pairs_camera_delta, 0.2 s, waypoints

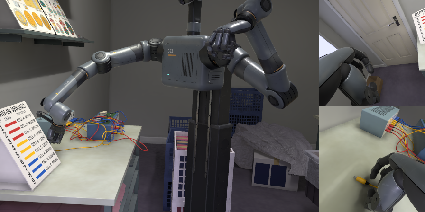R -524 192 1586, -36 93 7, -7 -10 99, 11, tips 17 27 107, 26 65 109, 6 44 75, -13 40 66. L 190 -149 1050, -20 98 4, 79 14 59, 10, tips 18 -28 107, 26 -65 109, 6 -44 75, -13 -40 67. Base. Camera 1307, 4 -99 -16

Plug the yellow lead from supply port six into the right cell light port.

R: position x=-4 y=+3 z=+3 rotation rx=+0.0 ry=-0.3 rz=-0.1 grip=+1 thumb thumb_x=+0 thumb_y=+0 thumb_z=+0 index index_x=+0 index_y=+0 index_z=+0 middle middle_x=+0 middle_y=+0 middle_z=+0 ring ring_x=+0 ring_y=+0 ring_z=+0 | L: position x=+0 y=+0 z=+0 grip=+1 thumb thumb_x=+0 thumb_y=+0 thumb_z=-1 index index_x=+0 index_y=-1 index_z=+0 middle middle_x=+0 middle_y=+0 middle_z=+0 ring ring_x=+0 ring_y=-1 ring_z=+0 | base forward=+0 left=+0 turn_left=+0.0
